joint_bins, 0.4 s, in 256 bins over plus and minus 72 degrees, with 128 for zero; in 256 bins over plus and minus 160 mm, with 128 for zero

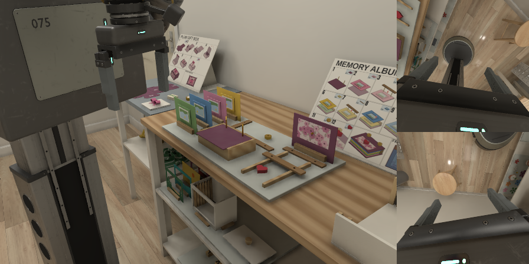R joints -20 122 16 123 -67 21 137, 382 -480 285, 0 0 -100, 0 100 0, 110. L joints 133 0 -95 124 -59 32 -139, 319 -5 349, 0 0 -100, 0 -100 0, 110. Torso joints 788. Base. Camera 746 -360 512, -58 70 -41, 78 62 -5

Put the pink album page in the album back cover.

126 129 129 126 129 128 128 255 128 128 127 127 128 128 127 255 128 130 128 145
